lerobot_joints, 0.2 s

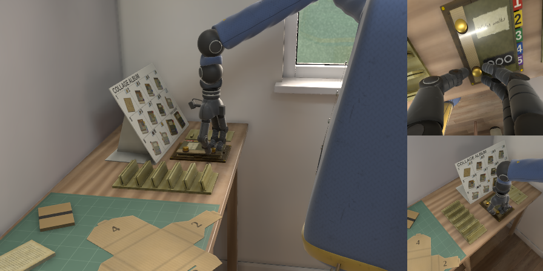R joints 114 53 -134 107 -63 6 -130, 712 -433 48, 1 -1 -100, 0 -100 1, 27, tips 0 -25 176, 15 24 178, -15 24 178. Torso joints 672. Base. Camera -86 861 654, 51 -79 -35, -85 -53 -2
{"j1.pos": 114.3, "j2.pos": 53.0, "j3.pos": -134.5, "j4.pos": 106.9, "j5.pos": -62.7, "j6.pos": 5.8, "j7.pos": -130.3, "grip.pos": 18, "thumb_x.pos": 0.0, "thumb_y.pos": -25.3, "thumb_z.pos": 176.5, "index_x.pos": 15.2, "index_y.pos": 23.9, "index_z.pos": 177.8, "middle_x.pos": -15.2, "middle_y.pos": 24.3, "middle_z.pos": 178.0, "t1.pos": 672.2, "forward.pos": 0.0, "left.pos": 0.0, "turn_left.pos": 0.0}

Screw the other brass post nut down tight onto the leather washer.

{"j1.pos": 115.4, "j2.pos": 52.3, "j3.pos": -136.5, "j4.pos": 107.2, "j5.pos": -61.4, "j6.pos": 6.0, "j7.pos": -153.3, "grip.pos": 18, "thumb_x.pos": 0.0, "thumb_y.pos": -25.4, "thumb_z.pos": 176.2, "index_x.pos": 15.2, "index_y.pos": 24.0, "index_z.pos": 177.8, "middle_x.pos": -15.2, "middle_y.pos": 23.8, "middle_z.pos": 177.7, "t1.pos": 672.6, "forward.pos": 0.0, "left.pos": 0.0, "turn_left.pos": 0.0}
